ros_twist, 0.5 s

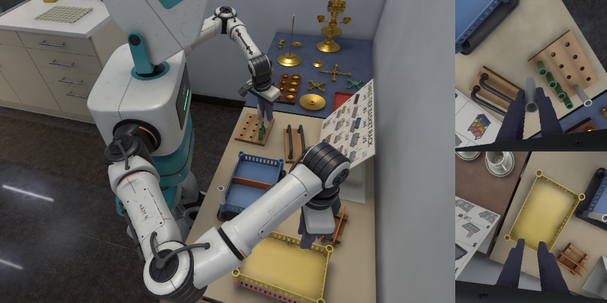R 450 -359 320, 0 0 -100, 0 100 0, 24. L 407 249 173, 15 15 -98, -67 74 1, 19. Base. Camera 316 -692 969, -6 68 -73, 100 3 -5

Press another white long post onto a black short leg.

right_twist: {linear: {x: 0.000, y: 0.000, z: 0.000}, angular: {x: 0.00, y: 0.00, z: 0.00}}
right_gripper: {position: 0.024}
left_twist: {linear: {x: 0.059, y: -0.209, z: 0.025}, angular: {x: 0.00, y: 0.01, z: 0.04}}
left_gripper: {position: 0.000}
cmd_vel: {linear: {x: 0.000, y: 0.000}, angular: {z: 0.000}}
